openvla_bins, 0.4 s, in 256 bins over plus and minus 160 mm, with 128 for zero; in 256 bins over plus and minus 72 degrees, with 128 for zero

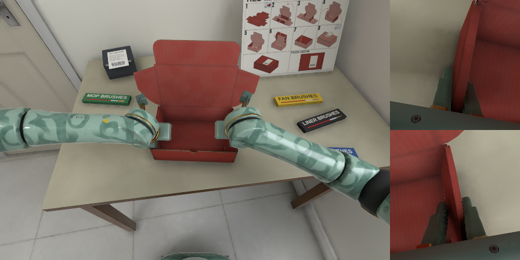R 114 3 607, 4 3 100, 100 1 -4, 22. L -120 11 628, 3 6 100, 100 2 -3, 9. Base. Head 0 55. Camera 544, 0 -58 -82

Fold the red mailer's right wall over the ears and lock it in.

133 132 133 128 125 130 21 128 128 128 128 128 128 19 128 128 128 128 128
